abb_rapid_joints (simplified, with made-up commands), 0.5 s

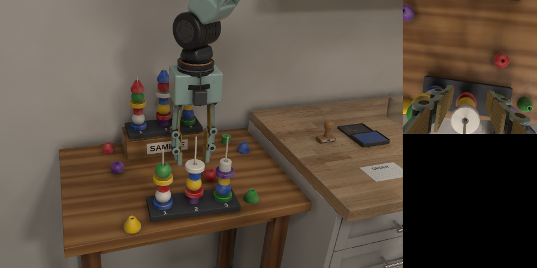R joints -33 46 101 0 34 37, 697 430 150, 0 -1 -100, -7 -100 1, 62. Torso joints 253. Base. Camera -197 729 720, 83 -30 -47, -31 -95 5
MoveAbsJ [-32.9,46.3,100.6,-0.2,33.5,37.1], v10, fine, tool0;
g_MoveTo 61.8;
Set_torso [252.6];
Set_base [0.0,0.0,0.0];

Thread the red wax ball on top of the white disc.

MoveAbsJ [-26.4,51.8,97.5,-0.3,30.7,30.7], v300, fine, tool0;
g_MoveTo 53.4;
Set_base [-0.1,0.0,0.0];
